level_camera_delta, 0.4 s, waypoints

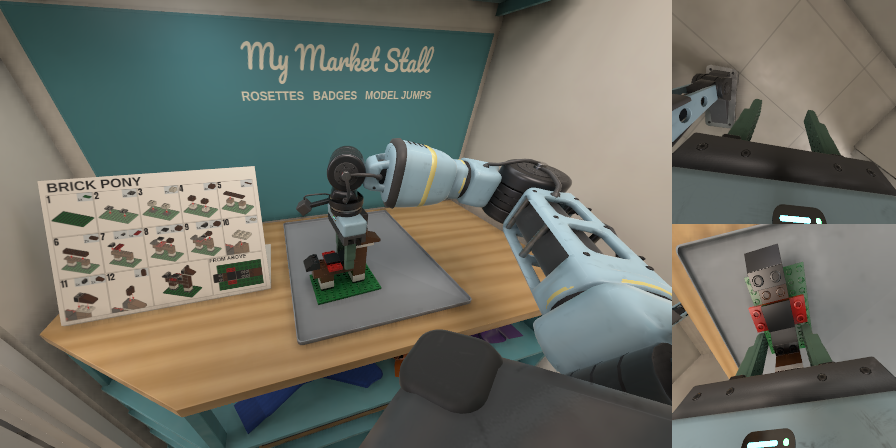R 21 334 409, 1 100 1, -30 0 95, 47. L -92 1025 -413, 23 95 -22, -71 0 -70, 60. Base. Head -45 31. Camera 1285, 0 52 86, 100 0 0

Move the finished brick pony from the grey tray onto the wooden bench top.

R500510500500500500500 L500500500 B500500500
